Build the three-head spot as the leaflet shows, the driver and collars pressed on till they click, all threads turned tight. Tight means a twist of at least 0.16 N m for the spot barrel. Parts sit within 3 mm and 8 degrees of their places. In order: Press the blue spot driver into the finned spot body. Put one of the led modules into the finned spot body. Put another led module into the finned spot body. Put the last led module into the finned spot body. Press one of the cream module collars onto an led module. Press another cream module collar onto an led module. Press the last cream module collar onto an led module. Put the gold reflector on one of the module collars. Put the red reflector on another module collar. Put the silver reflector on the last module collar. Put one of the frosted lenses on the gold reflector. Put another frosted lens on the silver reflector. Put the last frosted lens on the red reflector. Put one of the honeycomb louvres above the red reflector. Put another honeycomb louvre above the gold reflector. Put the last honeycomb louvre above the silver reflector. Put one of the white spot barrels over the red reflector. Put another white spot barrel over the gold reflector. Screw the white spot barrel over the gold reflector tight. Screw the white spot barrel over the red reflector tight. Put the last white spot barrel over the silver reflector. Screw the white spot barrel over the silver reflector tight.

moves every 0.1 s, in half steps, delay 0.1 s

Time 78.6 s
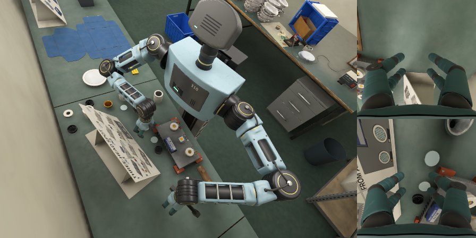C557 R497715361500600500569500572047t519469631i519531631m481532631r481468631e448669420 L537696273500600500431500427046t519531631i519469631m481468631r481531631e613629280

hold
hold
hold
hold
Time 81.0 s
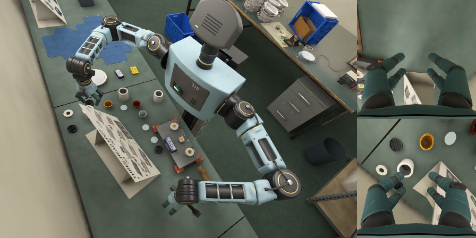C557 R427693387501600500599499488047t519469631i519531631m481532631r481468631e445640461 L537696273500600500431500427046t519531631i519469631m481468631r481531631e612629280

R377572496500540503500
R381576495500550503500
R391582494501556504500
R405582494503556503500
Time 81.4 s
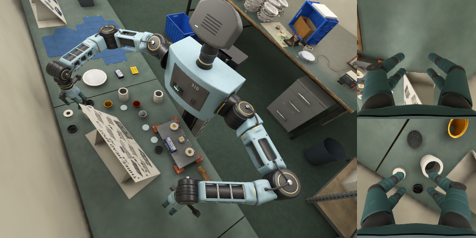C557 R405704387501600499596499471047t519469631i519531631m481532631r481468631e443647452 L537696273500600500431500427046t519531631i519469631m481468631r481531631e612629280

R434576495503544503500
R460562496500530503500
R484542498
hold
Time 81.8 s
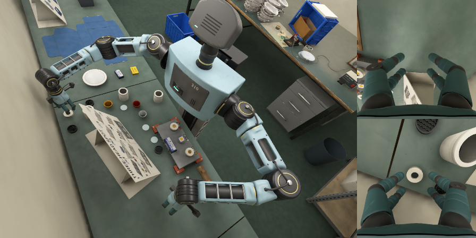C557 R389718386501600500582499443047t519469631i519531631m481532631r481468631e441653441 L537696273500600500431500427046t519531631i519469631m481468631r481531631e613629280

hold
R503500500501500501500
hold
hold
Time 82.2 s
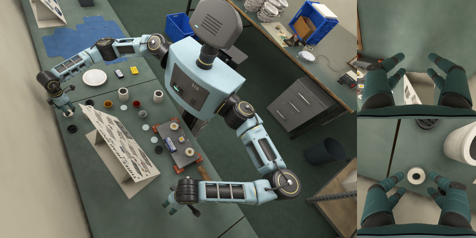C557 R388721386500600500581500441047t519469631i519531631m481532631r481468631e442654440 L537696274500600500431500427046t519531631i519469631m481468631r481531631e613629280

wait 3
R503498500
hold
hold
R501520501
R500540500
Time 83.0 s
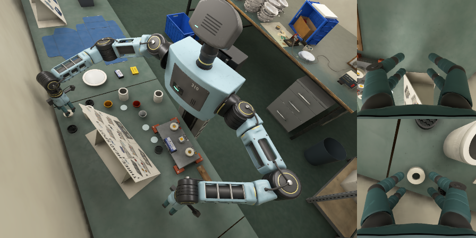C557 R388720386500600500581500441047t519469631i519531631m481532631r481468631e442654440 L537696273500600500431500427046t519531631i519469631m481468631r481531631e613629280

R500554500
R501548499
R501532501499500501500
hold
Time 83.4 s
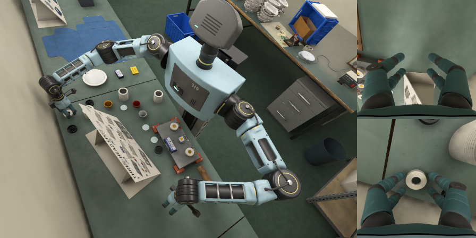C557 R388728386500600500581500441047t519469631i519531631m481532631r481468631e442657438 L537696273500600500431500427046t519531631i519469631m481468631r481531631e613629280

hold
hold
hold
Rt500506500i500494500m500494501r500506500
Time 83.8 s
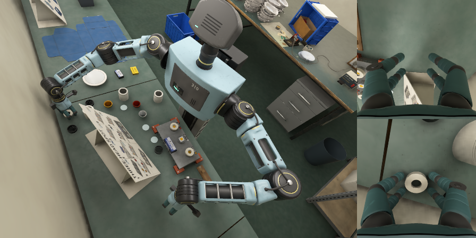C557 R388730386500600500581500441047t519469631i519531631m481532631r481468631e443658437 L537696273500600500431500427046t519531631i519469631m481468631r481531631e613629280

Rt500512500i500488500m500488501r500512500
Rt500512500i500488500r500512500
Rt500504499i500494499m500495499r500506499
Rt500512495i500480492m500480492r500520492
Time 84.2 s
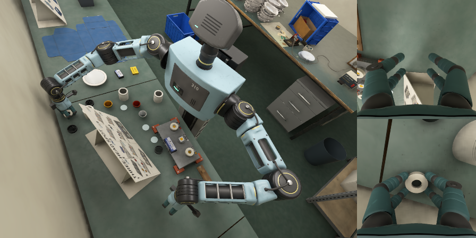C557 R388730386500600500581500441031t519477632i519524632m481524632r481476632e443658437 L537696273500600500431500427046t519531631i519469631m481468631r481531631e613629280

Rt500523489i500464481m500464481r500536482
R503494500t500529485i500456472m500457473r500543473
R504470501500498500500i500458473m500458474
R510442502500496500500t499526487i500459474r500543473
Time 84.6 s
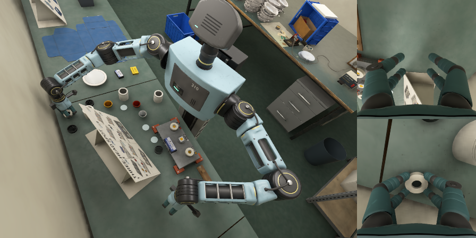C557 R388730386500600500581500441024t520481629i519521630m481521630r481478631e443658438 L537696273500600500431500427046t519531631i519469631m481468631r481531631e613629280

R532416505500484500500t498525488m500460475r500541474
R558402508500474500500
R586404511500462500500
R603414515500458500500
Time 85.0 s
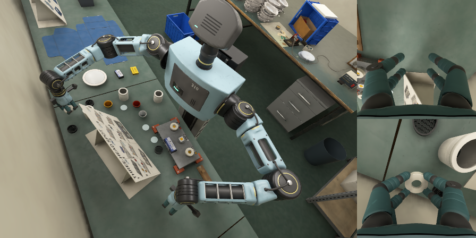C557 R393716386499600500586501449023t521481629i519521630m481520630r481479630e442653444 L537696273500600500431500427046t519531631i519469631m481468631r481531631e613629280

R617428515500456497500
R624438514500460497500
R630444511500468497500
R631448509500476497500
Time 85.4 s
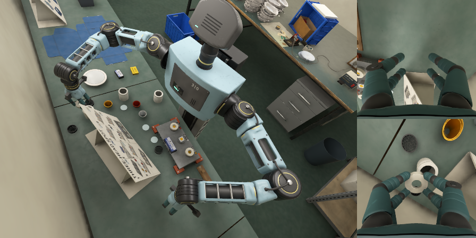C557 R412704388498600499596501471023t521481629i519521630m481520630r481479630e444645457 L537696273500600500431500427046t519531631i519469631m481468631r481531631e612629280

R634454504
R634458498501492496500
R635466487
R633474474500502497500
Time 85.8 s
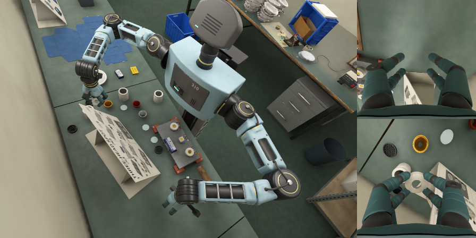C557 R434697388499600500598501479023t521481629i519521630m481520630r481479630e447638464 L537696274500600500431500427046t519531631i519469631m481468631r481531631e612629280

R629488459e482540456
R624500444500506497500
R619512430
R612520423
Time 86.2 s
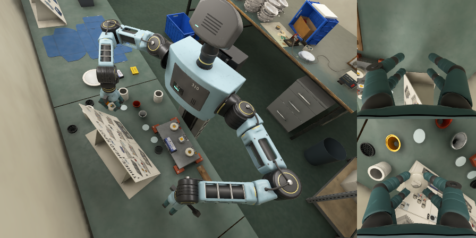C557 R455695381499600500597501477023t521481629i519521630m481520630r481479630e445643459 L537696273500600500431500427046t519531631i519469631m481468631r481531631e612629280

R608526416
R603530414
R605530413499496499500e505554367
R605530416497494500500t497524489i501459474m501460475r501541474e512536369
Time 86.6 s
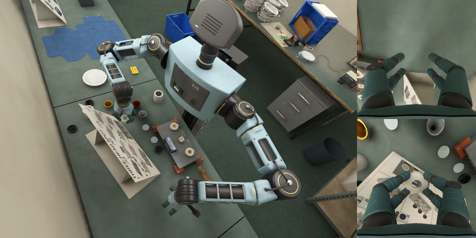C557 R473699367500600501597500476023t521481629i519521630m481520630r481479630e443658438 L537696273500600500431500427046t519531631i519469631m481468631r481531631e612629280

R606530417497492500500i501459474m501460475r501541474e514516370
R605530418497492500500i501459474m501460475r501541474e526516375
R600528425499490499500i501459474m501460475r501541474
R593524432499490499500i502459474m502460475r502541474
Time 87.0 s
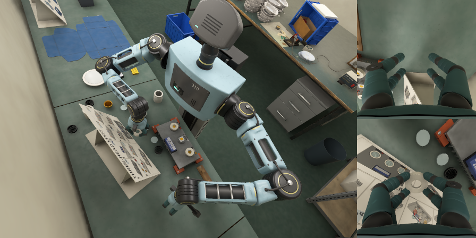C557 R490705353499600500598501480023t520481629i519521630m481521630r481479630e446663416 L537696273500600500431500427046t519531631i519469631m481468631r481531631e612629280

R576518446499492499500i502459474m502460475r502541474
R557514461499494499500i502459474m502460475r502541474
R533508479i502459474m502460475r502541474
Ri502459474m502460475r502541474
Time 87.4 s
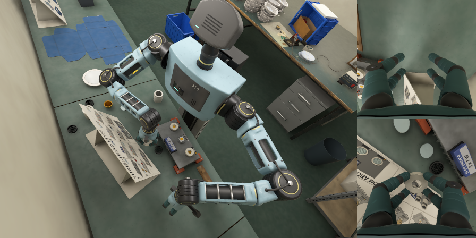C557 R503708343499600500599501485024t520481629i519521630m481521630r481479630e453666400 L537696273500600500431500427046t519531631i519469631m481468631r481531631e612629280

Ri502459474m502460475r502541474
Ri502459474m502460475r502541474
Ri502459474m502460475r502541474
Ri502459474m502460475r502541474
Ri502459474m502460475r502541474
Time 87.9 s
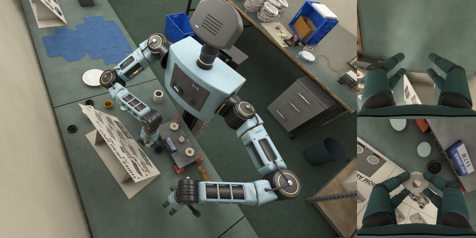C557 R504708343500600500599500485024t520481629i519521630m481521630r481479630e454667399 L537696273500600500431500427046t519531631i519469631m481468631r481531631e612629280

Ri502459474m502460475r502541474
R497500503i502459474m502460475r502541474
Ri502459474m502460475r502541474
Ri502459474m502460475r502541473
R499500504i502459474m502460475r502541473
Ri502459474m502460475r502541473
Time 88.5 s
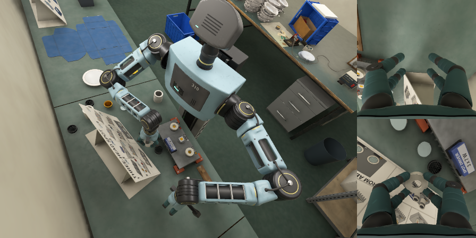C557 R503708343500600500599500485024t520481629i519521630m481521630r481479630e454667399 L537696273500600500431500427046t519531631i519469631m481468631r481531631e612629280

Ri502459474m502460475r502541474
Ri502459474m502460475r502541474
Ri502459474m502460475r502541474 B497501500
Ri502459474m502460475r502541474 B487503500
Ri502459474m502460475r502541474 B474507500
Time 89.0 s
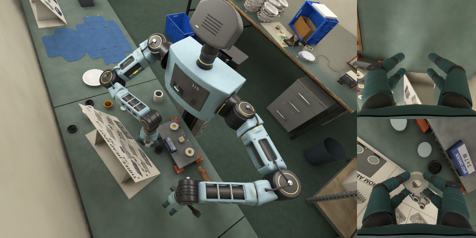C557 R503708343500600500599500485024t520481629i519521630m481521630r481479630e454667400 L537696273500600500431500427046t519531631i519469631m481468631r481531631e613629280

Ri502459474m502460475r502541474 B460510500
Ri502459474m502460475r502541474 B449513499
Ri502459474m502460475r502541474 B441515499
Rt498524490i502459474m502460475r502541474 B438517499
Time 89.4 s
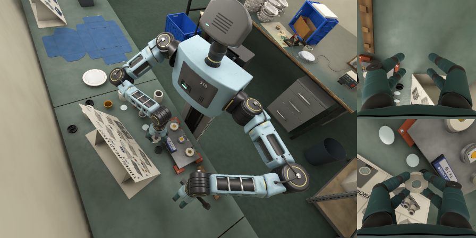C557 R516708351500600500599500485024t520481629i519521630m481521630r481479630e467667408 L550696281500600500431500427046t519531631i519469631m481468631r481531631e626629288

Ri502459474m503460475r502541474 B437516500
Ri503459474m503460475r502541474 B440515500
Ri503459474m503460475r503541473 B447514500
Ri503459474m503460475r503541473 B457512500
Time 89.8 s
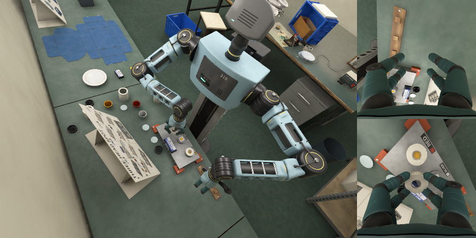C557 R539708365500600500599500485024t520481629i519521630m481520630r481479630e489667421 L573696295500600500431500427046t519531631i519469631m481468631r481531631e648629301

Ri503459474m503460475r503541473 B469508500
Ri503459474m503460475r503541473 B482504500
Ri503459474m503460475r503541473
Ri503459474m503460475r503541473
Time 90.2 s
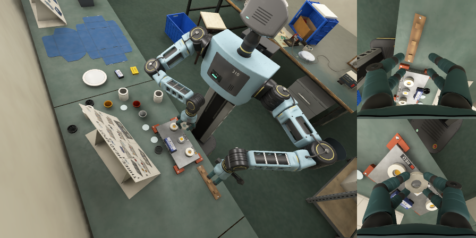C557 R552708372499600500599500485024t520481629i519521630m481520630r481479630e501667429 L586696303500600500431500427046t519531631i519469631m481468631r481531631e660629309

Ri503459474m503460475r503541473
Rt497524489i503459474m503460475r503541473
Ri503459474m503460475r503541473
Ri503459474m503460475r503541473
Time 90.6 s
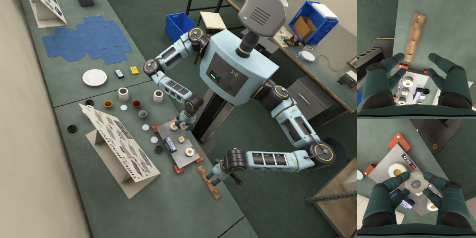C557 R550709372500600500599500485024t520481629i519521630m481520630r481479630e501667429 L584696302500600500431500428046t519531631i519469631m481468631r481531631e660629309

Ri503459474m503460475r503541473
R499500501i503459473m503460474r503541473
Ri503459473m503460474r503541473
Ri503459473m503460474r503541473
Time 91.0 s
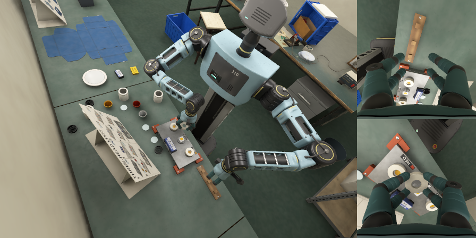C557 R551708372500600500599500485024t520481629i519521630m481521630r481479630e501667429 L585696302500600500431500427046t519531631i519469631m481468631r481531631e660629309

Ri503459474m503460475r503541473
Ri503459474m503460475r503541473
R500500500i503459474m503460475r503541473
R499506482i503459473m503460474r503541473
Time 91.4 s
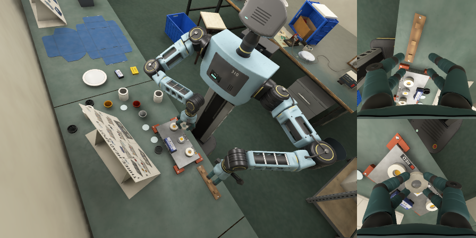C557 R551708372500600500599500485024t520481629i519521630m481521630r481479630e502667429 L585696302500600500431500427046t519531631i519469631m481468631r481531631e660629309

R496514459i503459473m503460474r503541473
R495522438i503459473m503460474r503541473
R494524431i503459474m503460475r503541473
R495522438i503459474m503460475r503541473
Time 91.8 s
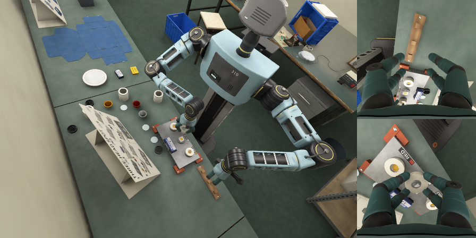C557 R551710366500600500599500485024t520481629i519521630m481521630r481479630e503667425 L585696302500600500431500428046t519531631i519469631m481468631r481531631e660629309

R496516453i503459474m503460475r503541473
R498510472i503459474m503460475r503541473
Ri503459474m503460475r503541473
Ri503459474m503460475r503541473
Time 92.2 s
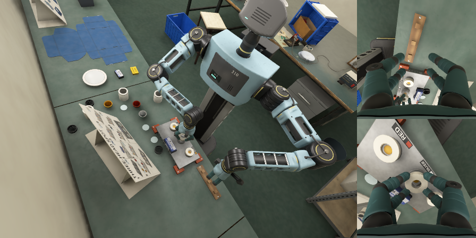C557 R550714357500600500599500485024t520481629i519521630m481521630r481479630e507666420 L585696302500600500431500427046t519531631i519469631m481468631r481531631e660629309

Ri503459474m503460475r503541473
Ri503459474m503460475r503541473
Ri503459474m503460475r503541473
R499506504i503459474m503460475r503541473
R499518504i503459474m503460475r503541473
R497526503i503459474m503460475r503541473
